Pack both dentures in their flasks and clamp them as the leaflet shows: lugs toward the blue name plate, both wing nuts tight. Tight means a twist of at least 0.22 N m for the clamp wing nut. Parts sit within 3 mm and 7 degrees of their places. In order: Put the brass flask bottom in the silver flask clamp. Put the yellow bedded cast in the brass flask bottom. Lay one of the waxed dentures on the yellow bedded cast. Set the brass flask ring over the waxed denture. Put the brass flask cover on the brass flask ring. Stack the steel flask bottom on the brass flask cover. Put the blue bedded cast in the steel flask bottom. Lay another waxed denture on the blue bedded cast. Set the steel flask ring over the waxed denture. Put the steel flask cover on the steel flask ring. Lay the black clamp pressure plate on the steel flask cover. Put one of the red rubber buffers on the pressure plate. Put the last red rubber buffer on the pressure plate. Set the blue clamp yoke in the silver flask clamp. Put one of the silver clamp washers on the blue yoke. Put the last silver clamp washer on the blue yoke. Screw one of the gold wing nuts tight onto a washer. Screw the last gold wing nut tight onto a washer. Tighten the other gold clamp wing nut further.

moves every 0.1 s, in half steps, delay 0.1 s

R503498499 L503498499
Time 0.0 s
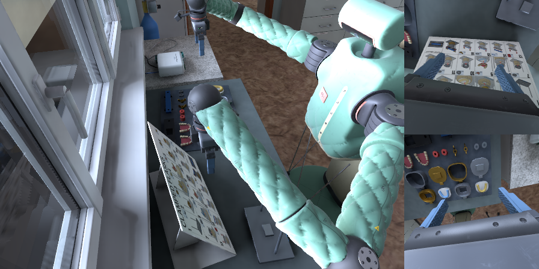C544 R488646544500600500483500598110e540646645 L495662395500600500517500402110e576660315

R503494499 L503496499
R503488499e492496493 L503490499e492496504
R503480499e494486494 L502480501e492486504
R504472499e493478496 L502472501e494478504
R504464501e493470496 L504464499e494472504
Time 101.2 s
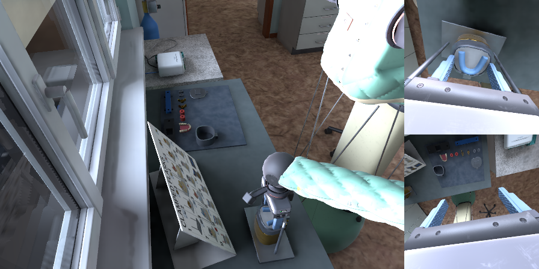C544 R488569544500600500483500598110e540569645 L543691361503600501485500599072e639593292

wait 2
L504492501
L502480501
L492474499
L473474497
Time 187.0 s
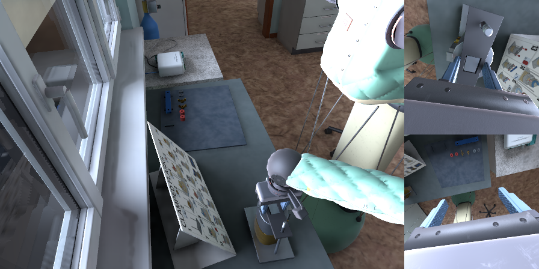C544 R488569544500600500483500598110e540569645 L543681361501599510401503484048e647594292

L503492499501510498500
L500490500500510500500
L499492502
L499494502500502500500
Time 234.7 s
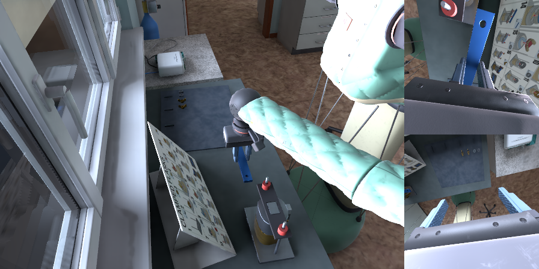C544 R488569544500600500483500598110e540569646 L525667393499600500401499486025e609597299

L557470399
L556470401
L556472403
L551482412
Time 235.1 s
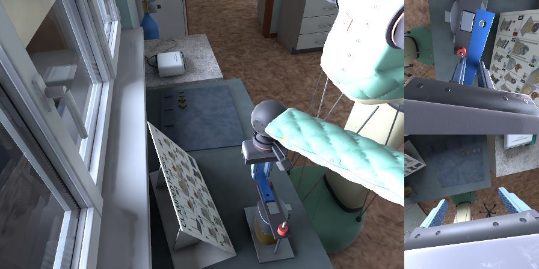C544 R488569544500600500483500598110e540569645 L537661372499600500401499486025e635592293

L544496424
L530516449
L516528472
L505522491
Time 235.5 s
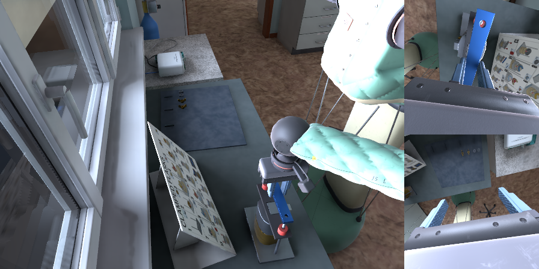C544 R488569544500600500483500598110e540569645 L543664360500600500401500486025e648590292

L502506501
L503498503
hold
hold
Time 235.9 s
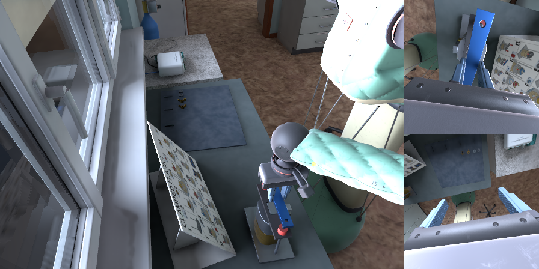C544 R488569544500600500483500598110e540569645 L543666360500600500401500486025e648590292

hold
L501496503
L501496504
L501496504
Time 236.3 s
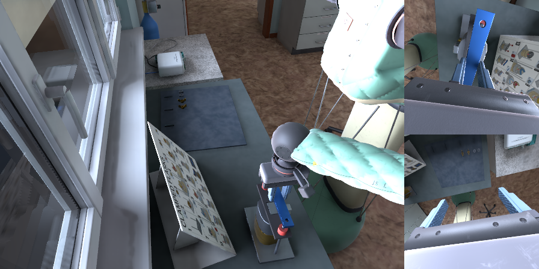C544 R488569544500600500483500598110e540569645 L543665360500600500401500486025e648590292

hold
hold
L501498503
L501500504
L501506504
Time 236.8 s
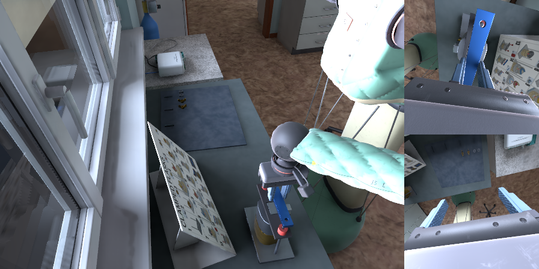C544 R488569544500600500483500598110e540569645 L543666361500600500401500486025e647591292

L501508503
L502508501
L502504501
hold
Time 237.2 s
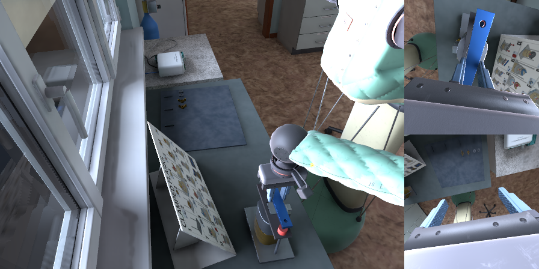C544 R488569544500600500483500598110e540569645 L543668361500600500401500486025e647591292

hold
L501496503
hold
L501498503
L501508503
L502520501
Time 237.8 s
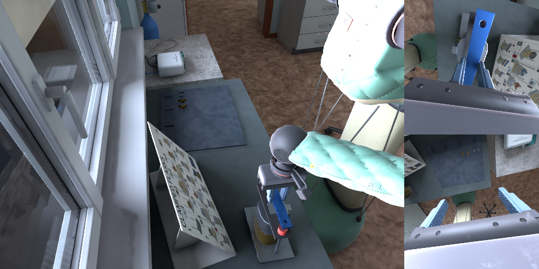C544 R488569544500600500483500598110e540569645 L543668361500600500401500486025e647591292

L502524501
L502520501
L501514503
L501508503
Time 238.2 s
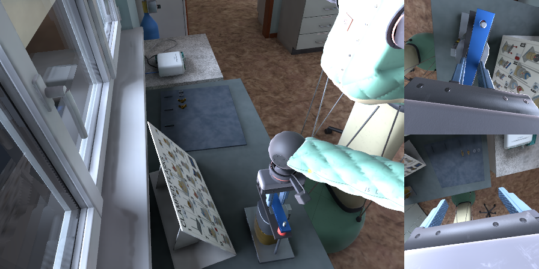C544 R488569544500600500483500598110e540569645 L543674361500600500401500486025e646593292

hold
hold
L503498503500498500514
L503498503500498500506
L501498503500500500500
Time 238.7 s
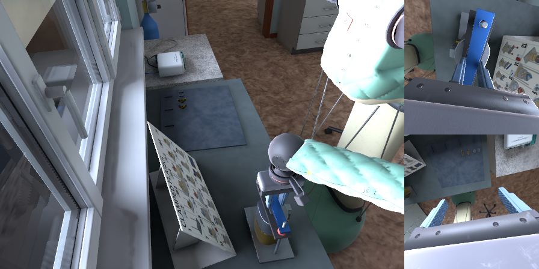C544 R488569544500600500483500598110e540569645 L543675361500600500401500485025e646593292

hold
hold
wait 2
L502492501
L502486501
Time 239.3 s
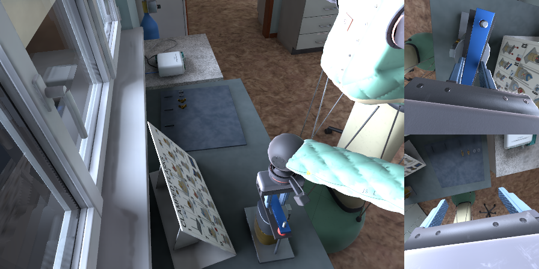C544 R488569544500600500483500598110e540569645 L543675361500600500401500485031e646593292

L502482501
L501480503
hold
hold
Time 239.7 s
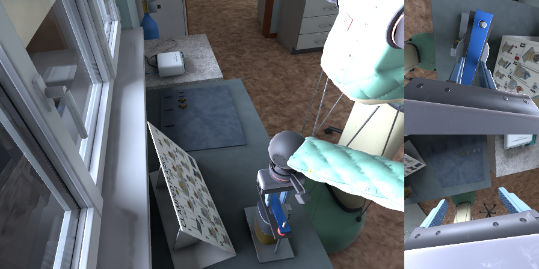C544 R488569544500600500483500598110e540569645 L543672361500600500401500485031e646592292

L504498501
hold
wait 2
L500468506500498500497e485494501
L495444515500494500500e478490501
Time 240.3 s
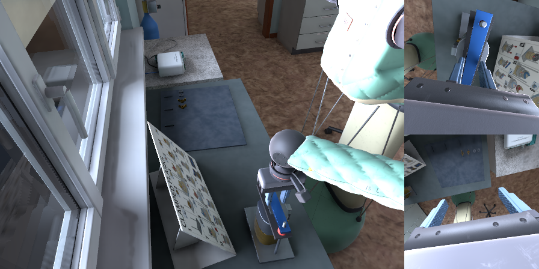C544 R488569544500600500483500598110e540569645 L543671361500600500401500485031e646592292

L485442537500490500500e454496504
L477462564500488500500e426506507
L466482588500488500500e397510512
L460500601500486500500
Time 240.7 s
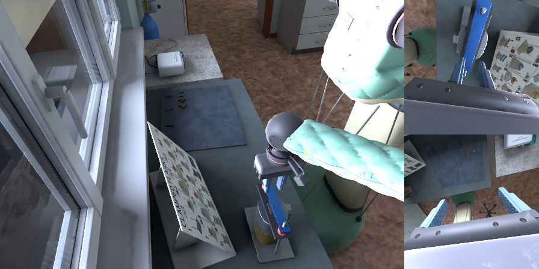C544 R488569544500600500483500598110e540569645 L539662370500600500402500478028e635591293

L458512606500484500500
L458512606500484500500
L461514605500484500500
L462518607500484500500e373528546
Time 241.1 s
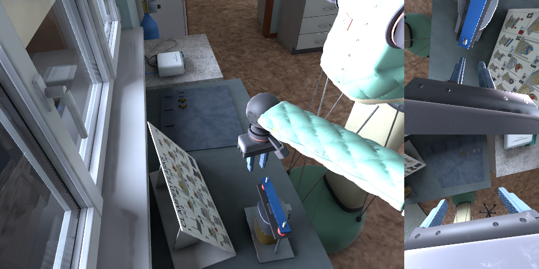C544 R488569544500600500483500598110e540569645 L530664391500600500405500468028e610596298

L460520607500484500500e375524551
L459520604501484503500
L459520602501484503500
L460522601500486500500
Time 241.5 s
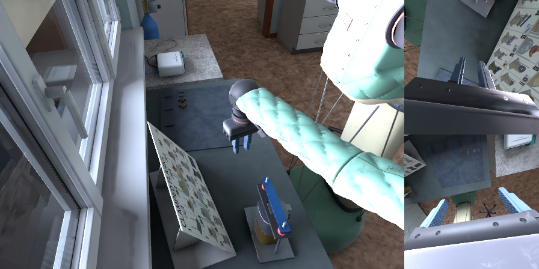C544 R488569544500600500483500598110e540569645 L522668410500600500409500458028e592600306

L459522602500486500500
L461522605502484501500e397530580
L461522603502484501500
L459520602499484502500
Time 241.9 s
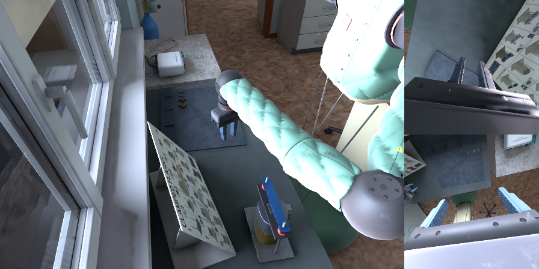C544 R488569545500600500483500598110e540569646 L512674434500600500415500447028e566608324

L459522602499484502500
L460520601502484501500e423532590
L461520599502486501500e427524592
L460522601501486503500
